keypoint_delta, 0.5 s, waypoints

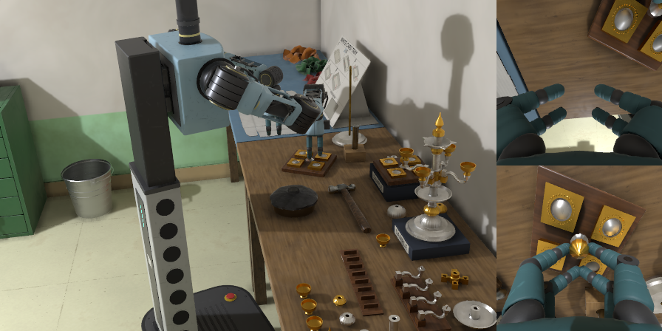R 178 920 1910, 0 100 0, 9 0 100, 20, tips 19 -18 130, 19 18 131, -19 5 126, -19 -4 126. L 40 891 2028, 0 100 0, -1 0 -100, 34, tips 19 25 110, 19 -25 109, -19 -25 110, -19 25 110. Base. Camera 967, -3 45 89, 100 6 0

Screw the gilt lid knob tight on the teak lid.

R498506492491500517509500482t500534481i499452460m500467472r500532473 L501500501499501503499501494t500501501i500500500m500500500r500500500
